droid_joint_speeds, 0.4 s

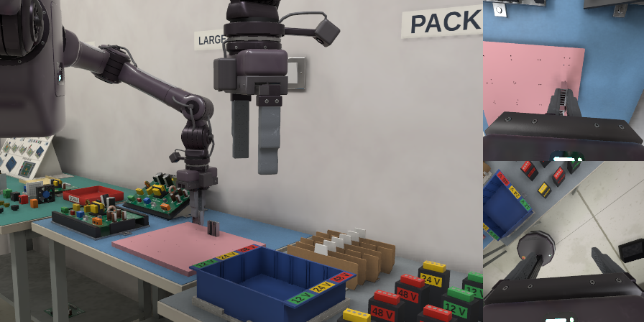R joints -3 126 -1 114 -70 31 120, 389 -424 322, 0 0 -100, 0 -100 0, 110. L joints 77 62 -103 95 -66 -8 63, 445 341 53, 0 0 -100, 85 52 0, 11. Torso joints 807. Base. Camera 230 -999 409, 24 96 -16, 97 -24 0

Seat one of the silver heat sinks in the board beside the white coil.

[-0.01, 0.00, 0.00, 0.00, 0.00, 0.00, 0.00, 0.00, 0.10, 0.32, -0.04, 0.26, -0.05, 0.00, -1.07, 0.93, 0.000, 0.000, 0.000, 0.000]
